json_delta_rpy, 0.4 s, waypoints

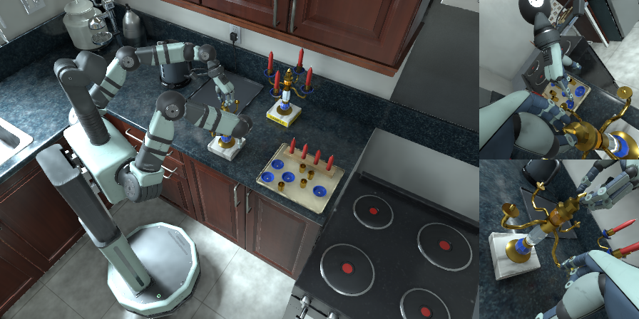R 507 -217 204, 0 0 -100, 71 71 0, 61, tips 13 -11 103, 13 88 104, 5 37 62, -9 34 55. L 540 -78 285, -4 3 -100, -16 99 4, 14, tips 13 -26 105, 20 -52 105, 5 -53 105, -8 -34 55. Base. Camera -92 -903 1212, 40 47 -78, 75 -66 -1

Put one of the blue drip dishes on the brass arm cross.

{"right": {"position": {"x": 0.3, "y": 0.0, "z": -0.2}, "thumb": {"thumb_x": 0.1, "thumb_y": 0.4, "thumb_z": -0.6}, "index": {"index_x": 0.1, "index_y": 0.1, "index_z": 0.0}, "middle": {"middle_x": 0.0, "middle_y": 0.0, "middle_z": 0.1}, "ring": {"ring_x": 0.0, "ring_y": 0.0, "ring_z": 0.1}}, "left": {"position": {"x": -0.1, "y": -0.5, "z": 41.7}, "grip": 0.16, "thumb": {"thumb_x": 0.0, "thumb_y": -1.0, "thumb_z": 0.0}, "index": {"index_x": -0.1, "index_y": 0.3, "index_z": -0.2}, "middle": {"middle_x": 0.0, "middle_y": -0.1, "middle_z": 0.0}, "ring": {"ring_x": 0.0, "ring_y": -0.2, "ring_z": -0.4}}}
